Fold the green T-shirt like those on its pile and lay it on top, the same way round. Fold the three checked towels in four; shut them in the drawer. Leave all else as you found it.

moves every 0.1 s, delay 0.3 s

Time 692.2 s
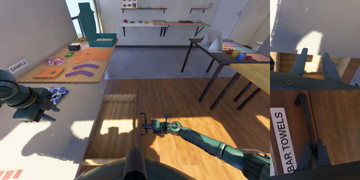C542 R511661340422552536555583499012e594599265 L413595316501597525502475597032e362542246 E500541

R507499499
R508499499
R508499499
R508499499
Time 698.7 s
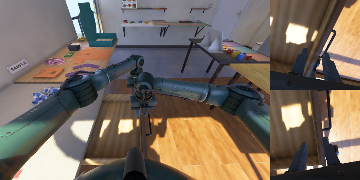C542 R505613329500600505600499507033e578561304 L503613361501599484600500507032e457554310 E500541

hold
B498499508
B495496521
B491493537
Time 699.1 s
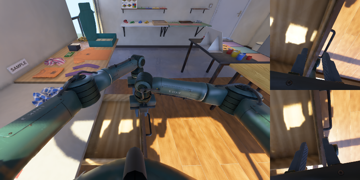C542 R505613329500600505600500507033e578561304 L503613361501599484600500507032e458554309 E500541

B488491551
B485490563
B484488570
B483487573
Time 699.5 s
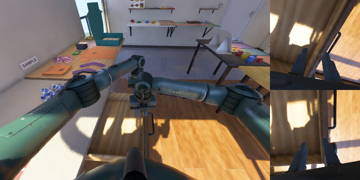C542 R505613329500600505600500507033e578561304 L503613361501599484600500507032e457554309 E500541

R501500500 B483487574
B483488570
B485489563
L500500500 B488491554
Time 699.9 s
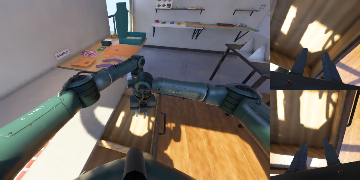C542 R505613329500600505600500507033e578561304 L503613361501599484600500507032e457554310 E500541

B491494540
B494496525
B497498511
B500500510
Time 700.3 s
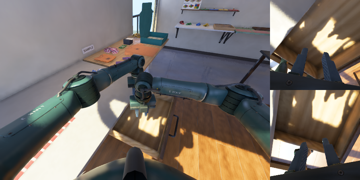C542 R505613329500600505600500507033e578561304 L503613361501599484600500507032e457554310 E500541

B500501520
B499500535
B499500548
B499500560
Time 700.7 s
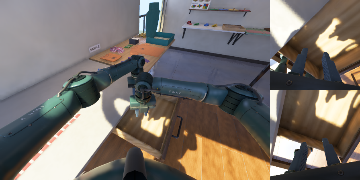C542 R505613329500600505600500507033e578561303 L503613361501599484600500507032e458554310 E500541

B498500568
B498499574
B498499577
B498500577
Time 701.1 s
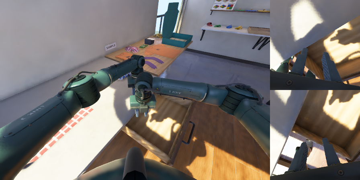C542 R505613329500600505600500507033e580561302 L503613361501599484600500507032e460554310 E500541

B498500574
B499500567
B499500558
B499500547
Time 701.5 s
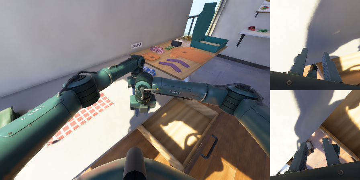C542 R505613329500600505600500507033e578561304 L503613361501599484600500507032e458554309 E500541

B499500536
B500500522
B501500510
B504499511
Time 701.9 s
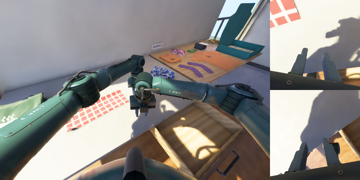C542 R505613329500600505600499507033e578561304 L503613361501599484600500507032e458554310 E500541

B509498523
B516497540
B522496553
B526496564
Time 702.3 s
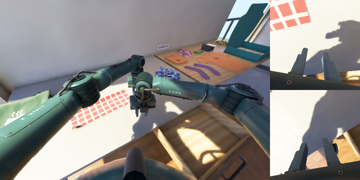C542 R505613329500600505600500507033e578561304 L503613361501599484600500507032e457554310 E500541

B528496571
B529496574
B529495573
B528495569
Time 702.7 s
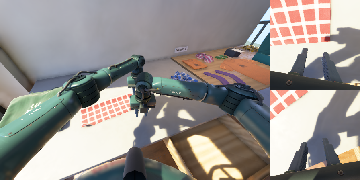C542 R505613329500600505600500507033e578561304 L503613361501599484600500507032e457554310 E500541

B525496562
B520497550
B514498537
B508499522
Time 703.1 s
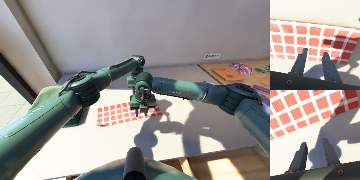C542 R505613329500600505600500507033e578561304 L503613361501599484600500507032e457554309 E500541

hold
hold
hold
hold
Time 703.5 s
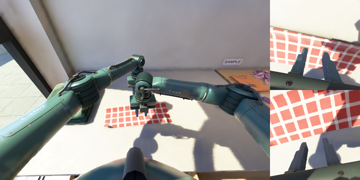C542 R505613329500600505600500507033e578561303 L503613361501599484600500507032e458554309 E500541

hold
R498505501 L497505500
R496511501500499500503 L495511499500499500503
R493519502 L492519499
R493523502500499500500 L491523499500499500500
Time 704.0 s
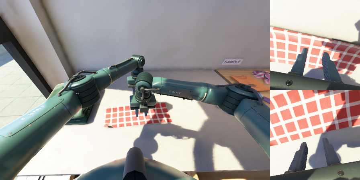C542 R505613329500600505600500507033e578561304 L503613361501599484600500507032e457554310 E500541

R495526501 L494526499
R497526500500499501500 L497526500
R500524500 L500524500
R500521500 L500520500
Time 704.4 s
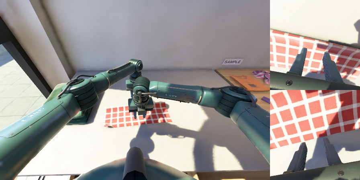C542 R503620330500600505600499508036e575564304 L500620361501599484600500508035e455558309 E500541

R500516500 L500516499
R500511499 L499511500
R500505500 L500508500
R500502501
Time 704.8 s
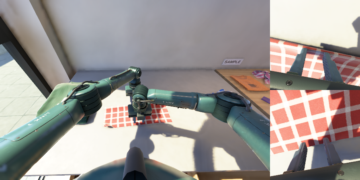C542 R502630330499600505600500509036e574568303 L500630361501599484600500508035e459562307 E500541

L500500500
R500500500500500500497
hold
L500501500
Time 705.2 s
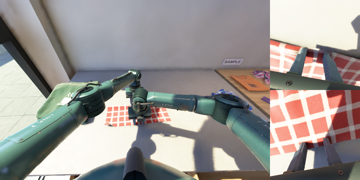C542 R502633330499600505600500509036e574570302 L499633361501599484600500508035e461563306 E500541

R500501500 L500502500
R500503500 L500503499
R500504500 L500504499
R500504500500500500503
